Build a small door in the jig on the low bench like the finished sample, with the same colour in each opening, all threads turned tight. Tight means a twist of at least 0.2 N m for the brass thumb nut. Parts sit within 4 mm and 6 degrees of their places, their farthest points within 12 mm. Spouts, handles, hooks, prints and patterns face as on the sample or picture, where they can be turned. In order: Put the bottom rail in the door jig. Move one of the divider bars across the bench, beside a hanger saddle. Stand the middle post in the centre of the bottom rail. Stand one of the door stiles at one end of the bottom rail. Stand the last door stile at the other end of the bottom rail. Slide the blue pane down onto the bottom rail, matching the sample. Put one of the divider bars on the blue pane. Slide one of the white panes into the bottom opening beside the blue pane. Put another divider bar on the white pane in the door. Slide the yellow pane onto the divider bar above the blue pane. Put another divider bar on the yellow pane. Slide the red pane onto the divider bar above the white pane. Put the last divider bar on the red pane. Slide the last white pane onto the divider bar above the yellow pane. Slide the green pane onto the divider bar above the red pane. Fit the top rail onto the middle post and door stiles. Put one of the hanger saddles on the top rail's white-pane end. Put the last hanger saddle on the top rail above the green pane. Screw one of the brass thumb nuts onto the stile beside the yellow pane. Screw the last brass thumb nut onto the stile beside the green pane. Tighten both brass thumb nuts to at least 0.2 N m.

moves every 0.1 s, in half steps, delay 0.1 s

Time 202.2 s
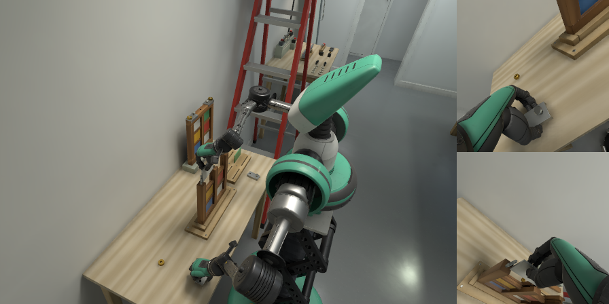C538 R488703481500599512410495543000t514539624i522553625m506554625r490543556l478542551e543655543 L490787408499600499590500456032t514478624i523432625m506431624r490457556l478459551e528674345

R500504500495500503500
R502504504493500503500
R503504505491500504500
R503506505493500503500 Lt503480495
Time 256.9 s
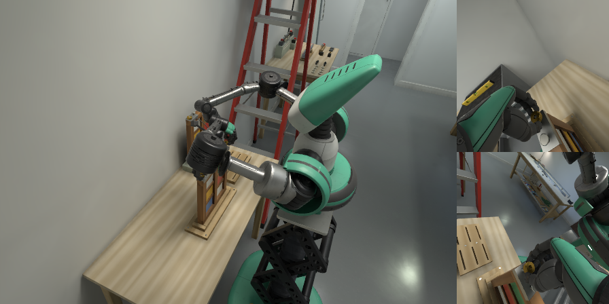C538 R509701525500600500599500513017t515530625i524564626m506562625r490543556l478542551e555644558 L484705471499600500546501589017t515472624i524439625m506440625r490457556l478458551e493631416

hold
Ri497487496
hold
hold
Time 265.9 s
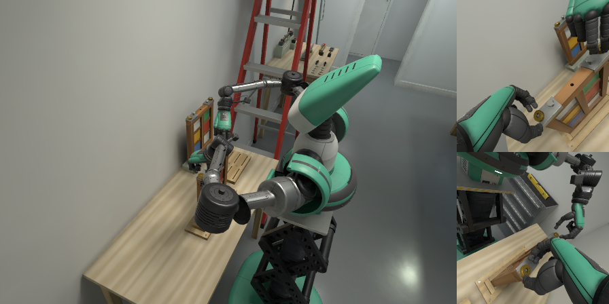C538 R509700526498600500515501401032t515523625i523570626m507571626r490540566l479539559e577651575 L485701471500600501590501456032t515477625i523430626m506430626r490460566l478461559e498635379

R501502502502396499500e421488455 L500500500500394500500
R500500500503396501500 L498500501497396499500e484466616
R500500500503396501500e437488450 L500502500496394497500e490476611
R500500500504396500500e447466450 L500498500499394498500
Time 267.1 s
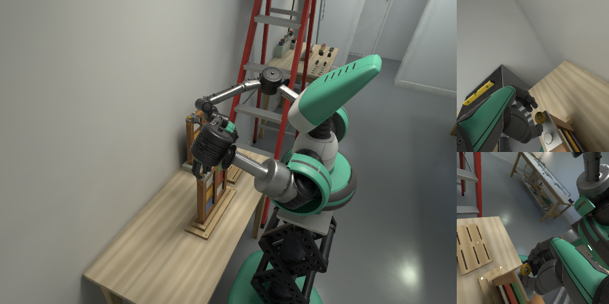C538 R509701526498600500599502512032t515523625i523570626m507571626r490540566l478539559e556640557 L484701471499600501546499589032t515477625i523430626m506430626r490460566l478461559e496624416

hold
R501508502 L501508502
R501516502 L501516502
R501520502 L498520501
R500518500 L498518501
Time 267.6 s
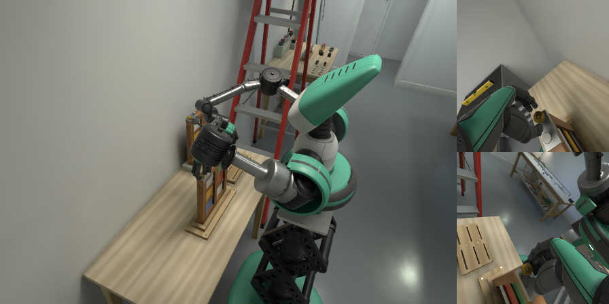C538 R509702527498600500599502512032t515523625i523570626m507571626r490540566l478539559e556640557 L484703472499600501546499589032t515477625i523430626m506430626r490460566l478461559e496625416

R500510500 L500510500e502498504
Re498494496
hold
Rt500504500i500496500m500496500 Lt500496500i500503500m500503500
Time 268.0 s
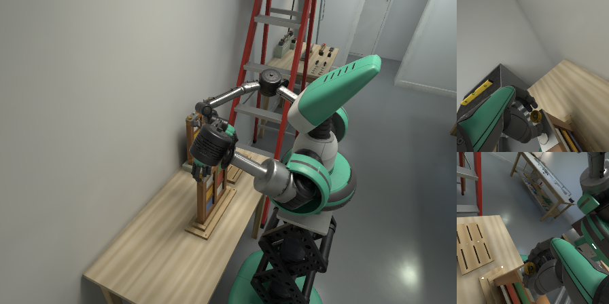C538 R509705527498600500599502512032t515523625i523570626m507571626r490540566l478539559e555641557 L484705472499600501546499589032t515477625i523430626m506430626r490460566l478461559e496625417

Rt500506500i500494500m500494500 Lt500494500i500505500m500506500
Rt500507500i500494500 Lt500494500i500505500
Rt499506500i500493500m500494500 Lt500494500i500506500m500506500
Rt500500499i500494500m500494500 Lt500499500i500506500m500506500
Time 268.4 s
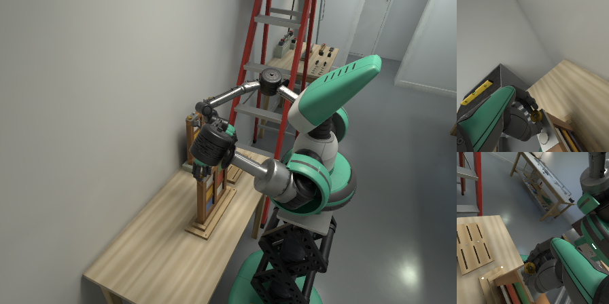C538 R509705527498600500599502512023t515528625i523565626m507566626r490540566l478539559e555641557 L484705472499600501546499589023t515472625i523434626m506435626r490460566l478461559e496625417

Rt500505499i500497499m500498499 Li500501500m500506500
Rt501514496i499495498m499496497r500500498l500501499 Lt500491497i500503498m500503498r500500499
Rt502523493i499493497m499494496r500500497l501500497 Lt501481495i499506498m500505497r500500497l501499498
R500500500500506500500t502523492i499491496m499491496l501501497 L500500500500506500500t501481495
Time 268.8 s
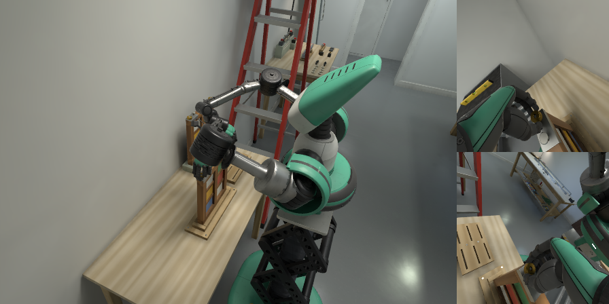C538 R509705527498600500599502512019t515529625i524563626m506564625r490540565l478539559e555641557 L484705472499600501546499589019t515471625i524436625m506438626r490460566l478461559e496625417

R502500499500544500500t502521493i498490496m500490496r500500497 L500500500500542500500t501484495i499507498m500506497r500500497l501499497
R502500499500584500500r500500497l501500498e521512526 L502500499500582500500r500500497
R501500502498602501500i498489497l500500498e535506537 L502500499500600500500i499508497l500500498
R500498500498606501500r500500497l500500498 L501500497500604500500t501483494i499509497m500508496r500500497l500500498
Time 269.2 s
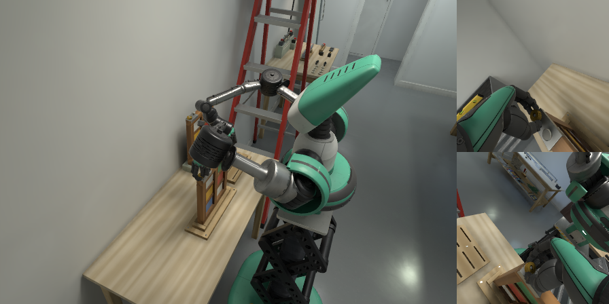C538 R509705527498600501596502471017t515531624i524563625m506564625r490540562l479540556e559642562 L484705472500600501577499563018t515469624i524436625m506437625r490460562l479460556e496624409

R502498499498606501500e558502548 L501498497501604502500t501481494i498510497m500509496l500500498e510498409
R502500499498606501500r500501497l500501498 L502500499501602502500t502480493r500500497l500499498
R503500501498606501500e580494548 L503500501500604500500l500499498
R501500502498606501500 L502498499500604500500r500499498l500499498e514562380
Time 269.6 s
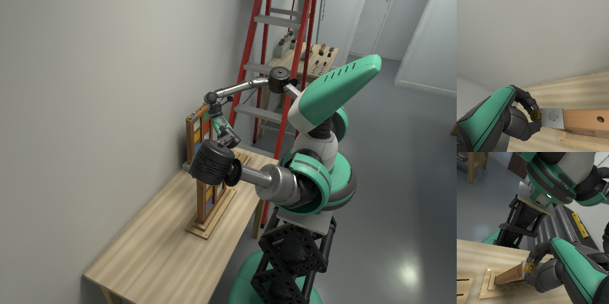C538 R509705527499600501555502416017t514531624i524562625m506564625r490540559l479540554e569643570 L484705472500600501600500501018t516469624i524436625m506438625r490460559l479460554e498624394

R500498500498606501500t504520493r499501498l500501498 L500498500502604499500e518584383
R502498499498606501500 L499500498503602501500
R502500499499604503500 L499498498501596502500i499511497r499499499l500499499e523556436
R503502501501602502500t506520493r500501499e572486512 L500498500501588502500
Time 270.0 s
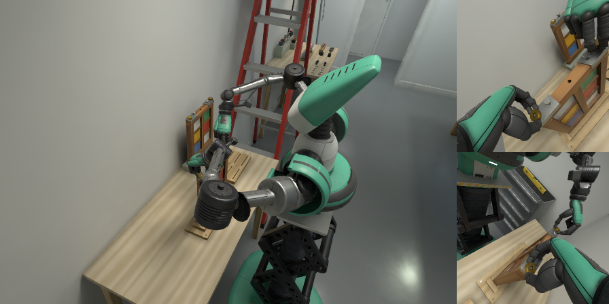C538 R509705526499600500469500405017t514531624i524562625m507564625r490542557l478542551e592640578 L485705471500600501565501424018t516469624i523436625m506437625r491459557l478459552e503641368

R500500500500590500500 L498498501503576501500
R500500500498576501500 L498498501501566502500t501480494r500499499
R500500500498570501500e522474494 L498498501500566500500
R502500499500568500500e513490498 L499498503500576500500e482526517
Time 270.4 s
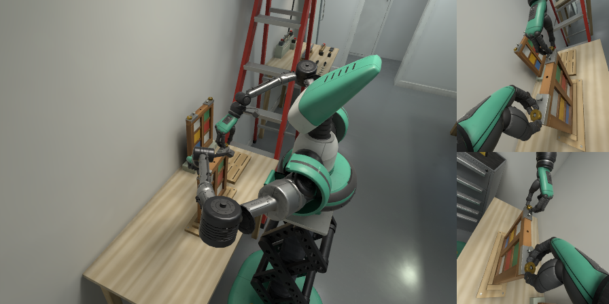C538 R509705526498600500423499437017t515531624i524562625m506564625r490542556l478542551e600637579 L484705471500600501522501402017t516469624i524436625m506437625r490458556l478458551e504644366

R502500499500568500500e501508502 L499498503501586502500
R500500500500572500500e490524507 L500500500501596502500
R498500501500578500500 L500498500501602502500
R498500501500592500500 L501498502500604500500
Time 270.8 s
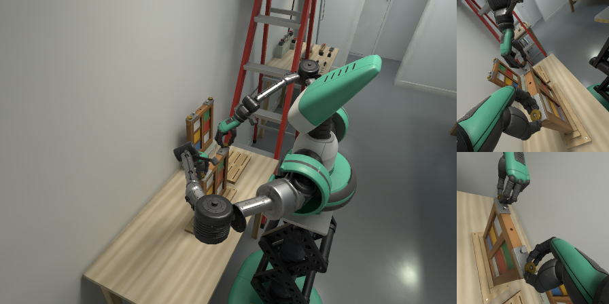C538 R510705526499600500401499490017t515531624i524563626m506564625r490542556l478542551e599638579 L484706471499600501452501412017t516469625i524436625m506437625r490457556l478458551e496649376

R500500500500602500500 L500500500498604501500
R500500500500606500500e407466462 L502500499499606503500e468500592
R500500500500606500500 L502500499499606503500
R501500502500608500500e397478442 L502500499498604501500e484492592
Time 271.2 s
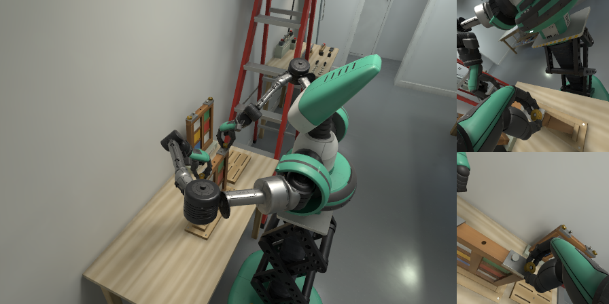C538 R510705526499600499415499552017t516531624i524563626m506564625r490542556l478542551e586633575 L484706472499600502408500462017t517469625i524436626m506438625r490457556l478458551e491650389

R500500500499608498500e406476436 L502500499496604502500e490484587
R500500500499608498500 L500500500499604503500
R500500500499606498500e430502447 L499500498499604503500e500488566
R502500499499606498500e444494447 L502500499499604503500e507468557
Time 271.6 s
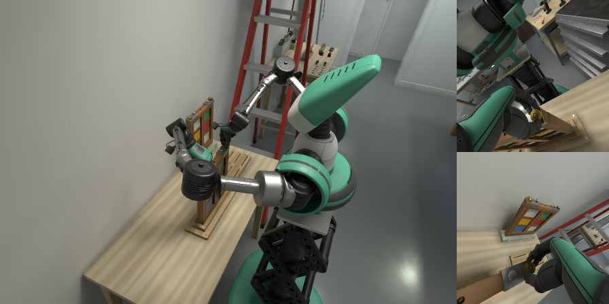C538 R509705526498600500488500599017t516531624i524563626m506563625r490542556l478542551e564630560 L484706472500600502412499547017t516469625i524436626m506438625r490457556l478458551e488648411

R502500499499596498500t502514496i498492497m500494498e459472442 L502500499498594501500t500486496i498508498m500506498
R502500499500558500500t500504499i499498499m500498499 L502500499498556501500t500496499i500502500m500502500
Rt500499500i500501500m500501500 Lt500501500i500499500m500499500
R500500500500502500500t500499500i500502500m500501500 L500500500500502500500i500498500m500498500
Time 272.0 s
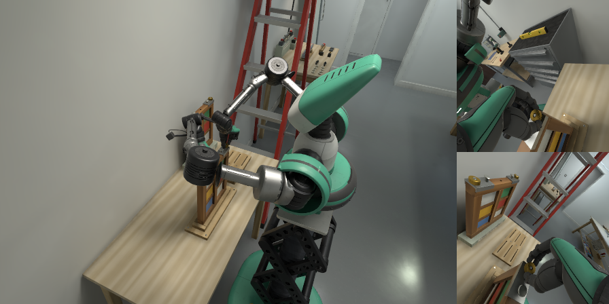C538 R509705526498600500541500591018t516530624i524563625m506563625r490542556l478542551e558626552 L484706472500600501448499585018t516470625i524436626m506437625r490457556l478458551e489644416

Rt501499500i500502500m500502500 Lt500501500i500498500m500498500
Rt500498500i500502500m500503500 Lt500501500i500497500m500497500
Rt500495500i500506500m500506500r500499502l500499501 Lt500506500i500494500m500494500r500501502l500501501
Rt499495500m500504500r500499504l500499503 Li500496500r500501504l500502503
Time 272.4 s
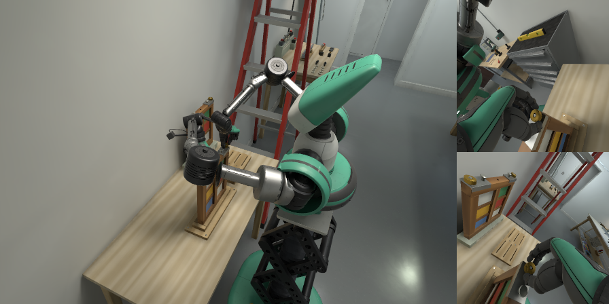C538 R509705526499600500542500591024t516527624i524566625m506567625r490542556l478542551e558626552 L484706472500600501448499586024t516472625i524433626m506434625r490457556l478458551e489644416

Rt499497500l500499503 Ll501502506
Rr500499506l501498506 Lt499501500r500501506l500501504
Ri499500500r500499505l500500503 Li499500500
Rr500499505l500500503 Lr500501505l500500502
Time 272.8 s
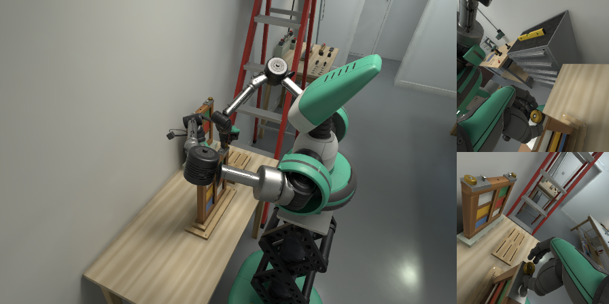C538 R509705526498600500542500591032t515523624i524571625m506570625r490541562l478539556e558626552 L484706472500600501448499586033t515477625i524430626m506430625r490459562l478460556e489644416

Rr500500502l500500502 Lr500500502
Rr500500502l501499503 Lr500500502
Ll501500501
hold
hold
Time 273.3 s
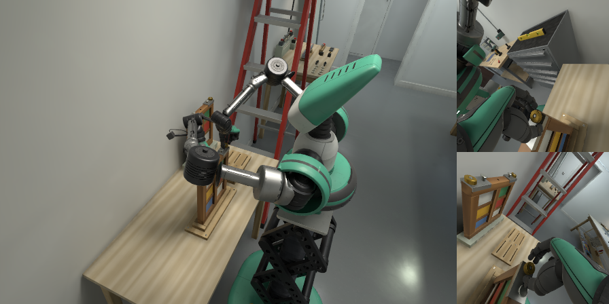C538 R509705526498600500542500591032t515523624i523570625m506570625r490540566l479539560e558626552 L484706472500600501448499586032t515477625i523430626m506430625r490460566l479460558e489644416

R500490500500492500500 L499490498500492500500l500501501e504484498
R502482499500484500500e511484499 L501482497500484500500e505478497
R502478499500474500500 L502478499500474500500e506476493
R502478499500462500500 L502478499500462500500e504482489
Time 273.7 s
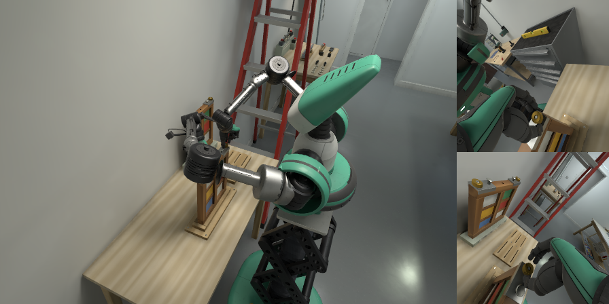C538 R509703526498600500535500594032t515523624i523570625m506570625r490540566l479539560e559625553 L484703471500600501441499581032t515477625i523430626m506430625r490460566l479461559e490641416

R500486500500436500500 L500488500500436500500e500496476
R501496502502410499500 L500496500502410499500e496506455
R501500502502398499500 L500500500502398499500
R502500499500396500500e574500553 L499498498500396500500
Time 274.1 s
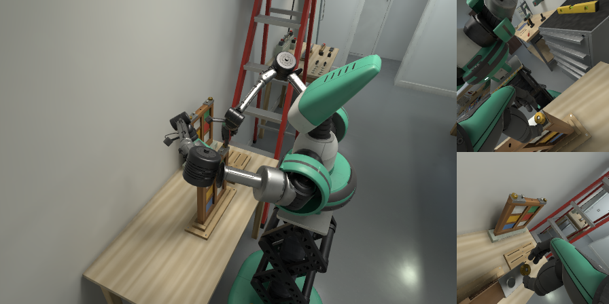C538 R509701526499600500481500598032t515523624i523570625m506570625r490540566l479539560e567621557 L484701471499600501408499539032t515477625i523430626m506430625r490460566l479461559e490640411

R502498499500396500500 L502498499501396497500
R503498501501396502500 L502498499502396499500
R503500501501396502500e595536557 L502500499502396499500
R502500499500398500500e591552552 L502500499502398499500
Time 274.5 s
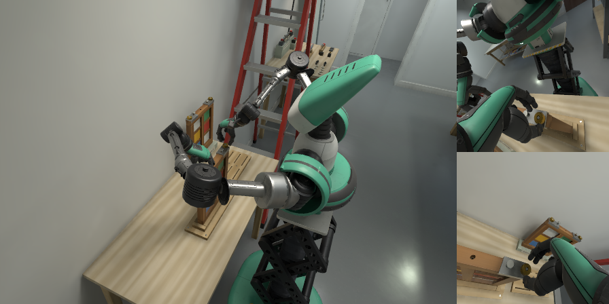C538 R510701526499600500417499556032t515523624i523570625m506570625r490540566l479539560e584625570 L484701471499600501407499463032t515477625i523430626m506430625r490460566l479461559e491642394

R500498500500402500500 L501500497502402499500
R499500503500408500500 L501500497502406499500e537492425
R499500503498412501500 L500498500502412499500
R498500501498416501500 L500498500500416500500
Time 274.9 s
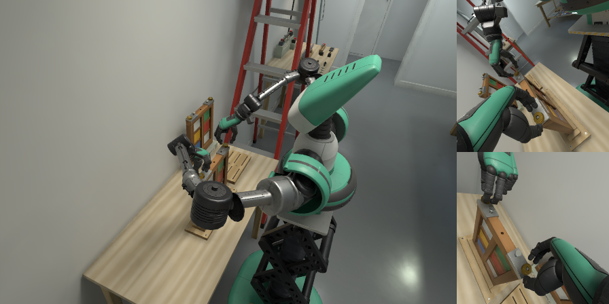C538 R510701526499600501402499479032t515523624i523570625m506570625r490540566l479539560e602636579 L484701471500600501462501408032t515477625i523430626m506430625r490460566l479461559e500640373

R498498501498420501500e502548514 L502500499500418500500e532478465
R498498501498426501500e488558512 L502500499502422499500
R499500503500430500500e477554508 L503498501502428499500
R499502503500428500500 L503500501500428500500e510488493
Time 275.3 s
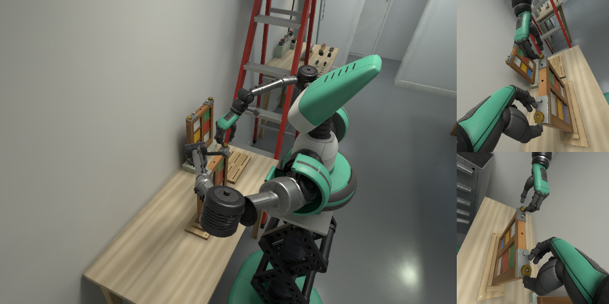C538 R509700526498600500424499435032t515523624i523570625m506570625r490540566l479539560e602644581 L484701471500600502512502401032t515477625i523430626m506430625r490460566l479461559e505636368

R498502501500426500500 L502500499500426500500e497512499
R497500499500424500500 L500500500500424500500e486520507
R499500498500416500500 L498498501500416500500e473516528
R500500500502404499500 L498498501500404500500
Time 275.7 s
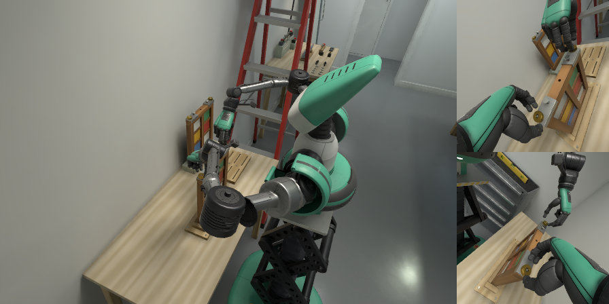C538 R509701526499600500470500405032t515523624i523570625m506570625r490540566l479539560e593649580 L485701471500600501563501422032t515477625i523430626m506430625r490460566l479461559e505636367

R499500503503398501500e413504470 L499498503500398500500
R499500503503396501500 L499500503500396500500
R501500502502396499500e415494456 L498500501500394500500e473458612
R502502499502394499500e421488451 L500500500499394498500
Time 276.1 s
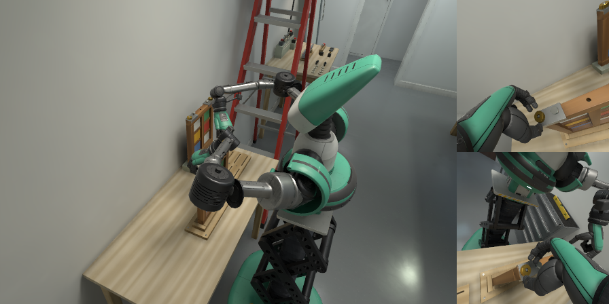C538 R509701527499600500553501415032t515523624i523570625m506570625r490540566l479539560e571650572 L485701471500600502600501496032t515477625i523430626m506430625r490460566l479461559e497630389

R500500500503394501500 L500500500499394498500e491468608
R500500500504396500500e442486452 L500500500499394498500
R499500498504396500500e452458450 L501498502497396499500e497494588
R500500500503396501500e465436450 L501500502498396496500e505490577
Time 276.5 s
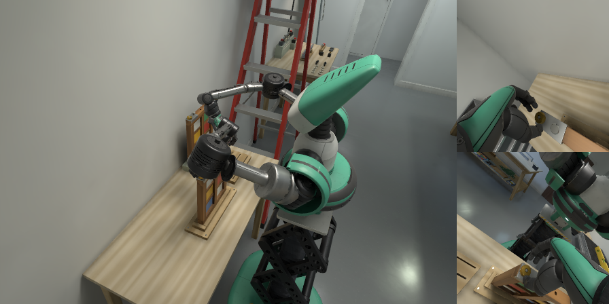C538 R509701526499600499595501468032t515523624i523570625m506570625r490540566l479539560e561648564 L484701471499600502580499561032t515477625i523430626m506430625r490460566l479461559e495626405

R501498502503422501500e480446463 L500500500499422498500
R500498500502464499500 L500498500500464500500
hold
hold
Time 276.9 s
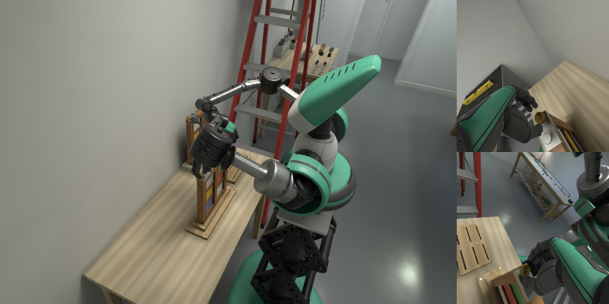C538 R509701526499600500599501513032t515523624i523570625m506570625r490540566l479539560e556639557 L484701472499600502545499589032t515477625i523430626m506430625r490460566l479461559e496625416

hold
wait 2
R501510502 L502508499
R501518502 L500518500
R499520503 L500520500
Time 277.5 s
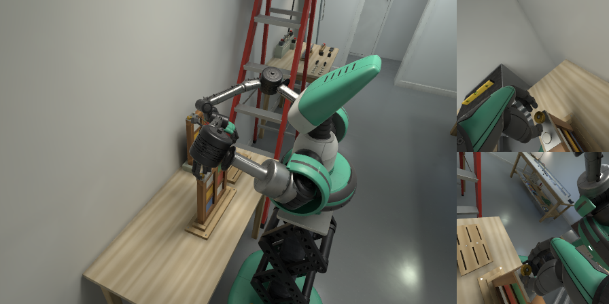C538 R509703527499600500599501512032t515523624i523570625m506570625r490540566l479539560e556640557 L484703472500600502545499589032t515477625i523430626m506430625r490460566l479461559e495626416

R498516501 L498518501
R500510500 L500510500
hold
Lt500500499
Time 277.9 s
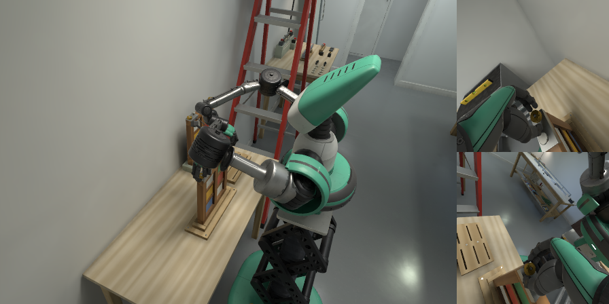C538 R509705527499600500599501512032t515523624i523570625m506570625r490540566l479539560e555641557 L484705472500600502545499589032t515477625i523430626m506430625r490460566l479461559e495627416

Rt500503500i500497500m500498500 Lt500495500i500504500m500503500
Rt500505500i500495500m500495500 L500500500t500494500i500506500m500505500
Ri500495500 Li500507500m500505500
Rt500505500i500495500m500495500 Lt500494500i500507500m500505500
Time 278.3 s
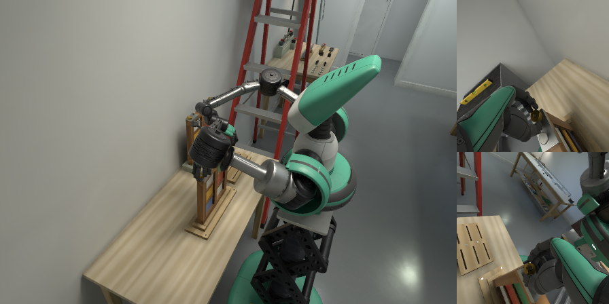C538 R509705527499600500599501512025t515526624i523567625m506567625r490540566l479539560e555641557 L484705472499600502545499589024t515472625i523434626m506433625r490460566l479461559e495627416

Rt500505500i500495500m500495500 Lt500499500m500505500
Rt500499500i500495500m499500500 Li500501499m500505500
Rt500501500i500499500m500499500 Lt500496499i500504499m500501500
Rt500509498i500497499m500496499r500500499l500500499 Lt501487497i499507498m500502498r500500499l500500499
Rt501518495i499494498m500493497r500500497l500500497 Lt502481494i499510497m500505497r500500497l501500497
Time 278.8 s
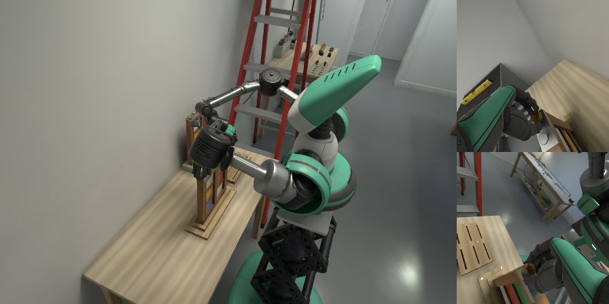C538 R509705527499600500599501512022t515527625i524563626m506564626r490540566l479539560e555641557 L484705472499600502545499589020t515472625i524437626m506437626r490460566l479461559e495627416

Rt501513496i499495498m500495497l501500497 Lt502482495m500506497
R500500500501508502500t501514496i499494498m500494497r500500497 L500500500500508500500i498510497r500500497
R500500500501544502500t501514496i499493498m500493498r500500497l501501497e509500509 L500498500500544500500m500507497r500500497l501499498e505486482
R502500499500584500500 L502498499500582500500i498511497l501499498
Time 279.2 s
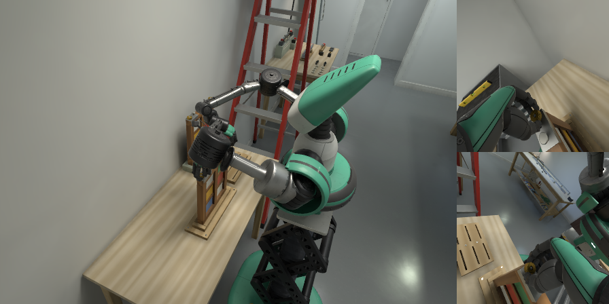C538 R509705527498600500600502506018t515530624i524563625m506564625r490540563l479539557e555641557 L484705472500600502551499586018t515470625i524437626m506437625r490460563l479461556e495627416

R503498501498602501500t502515495m499492497r500500497e535506537 L502500499498600501500t502483495r500500497l500500498e507482439
R501500502498606501500t503517494i499492497m499491496r500500497l500500498 L502500499499602503500t502481494i498512496m499508497r500500497l500500498
R500500500498608501500t503519494i498491497m499490496l500500498e558500548 L502500499501602502500t502478493i498513496l500500498e509500412
R500498500498608501500r500501497l500500498 L502500499500604500500m499509497r500499497l500499498
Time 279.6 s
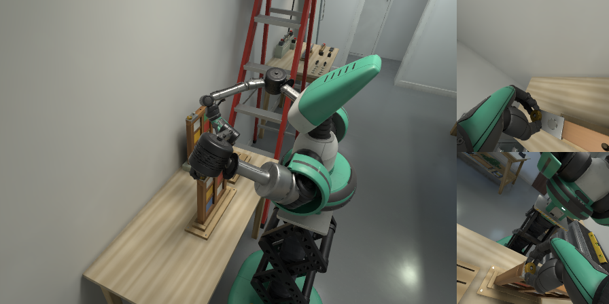C538 R509705527499600501577502436018t514530624i524562625m506563625r490540559l479540554e562642564 L484705472500600501596500530018t515470625i524438626m506438625r490460559l479460554e496624404

R502498499498606501500l500501498e580494548 L501500497500604500500m500508497
R502498499498606501500t504519494 L501500497500604500500l500499499e517556381
R501498502498608501500 L502500499500604500500e519578385
R501500502498606501500r499501499l500501499 L500500500502602499500r499499499l500499499
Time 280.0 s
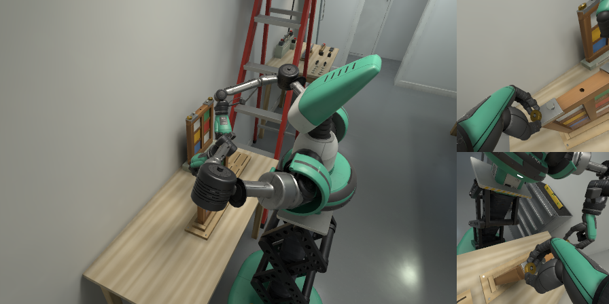C538 R509705527499600501508501400018t515530624i523562625m506563625r490541557l479541551e578641574 L485705472500600500588500453017t514470625i525438626m506438625r490459557l479459552e499630381

R500500500499602503500e584498524 L499500498502594499500
R500502500499600503500 L500500500502584499500
R500500500500590500500r500502499 L496500502502574499500t503479493m500509496r500498499
R500500500500580500500e536460492 L496498502502568499500e496528491
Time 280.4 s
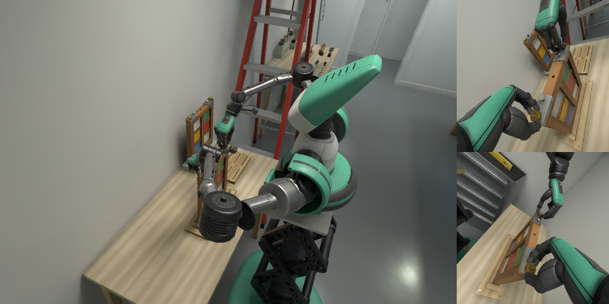C538 R509705526499600500432499426017t515531624i523562625m506564625r490542556l478542551e598638579 L485706472500600501534501406017t514470625i525438626m506437625r490458556l478458551e504641366

R500500500500574500500 L496498502503568501500e491534500
R502500499500568500500e514476493 L498500501501576502500e480536514
R503500501500566500500e506508504 L498500501500586500500
R501500502498570501500e493530508 L499498503500596500500
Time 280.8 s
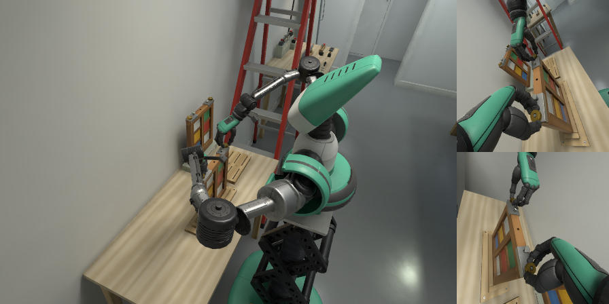C538 R510705526499600500407499463017t516531624i523562625m506564625r490543555l478542551e601632577 L484706471499600501487501401017t515470625i525438626m506438625r490457556l478458551e502647367

R499500503500580500500e475528508 L499498503501602502500
R498500501500592500500e451514499 L501498502501604502500
R500500500500602500500 L502500499501604502500t503479493i496514495m500507497
R500500500500606500500 L501502497499606503500
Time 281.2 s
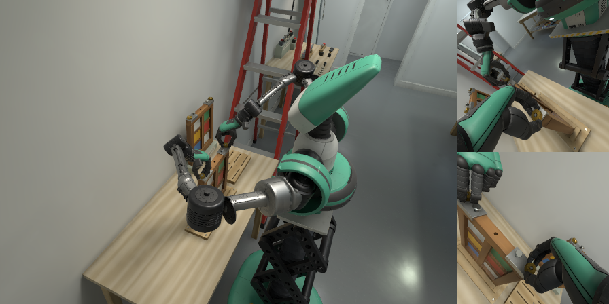C538 R510705526499600500403499525017t516530624i523562625m506563625r490543555l478542551e596637578 L484705472500600502423501437017t517470625i525437626m506439625r490457556l478458551e494649380

R500500500500606500500e398470453 L499500498499606503500t500482494i497513495m500506497e476500593
R499500503500608500500 L500500500498604501500e484488592
R501500502500608500500e409476439 L502500499496604502500i498513496e490484587
R500500500500606500500t500519494 L502500499497604504500m500506498
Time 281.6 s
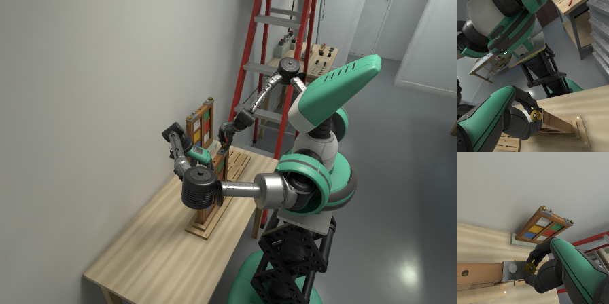C538 R509705526499600499450500587017t517530624i523562625m506563625r490543555l478542551e576632569 L484706472500600502400500510017t515470625i525438626m506438625r490457556l478458551e489650399

R500500500500606500500e431500448 L500500500499604503500e505482566
R502500499499606498500e446482442 L500500500498602501500e507466557
R503500501500596500500t501513496i499493498m500493497e461470441 L502500499498592501500t502487496i498509497m500504498e509462542
R500500500500558500500t501504499i500498499m500498499 L502500499500556500500t500496499i499503499m500501499
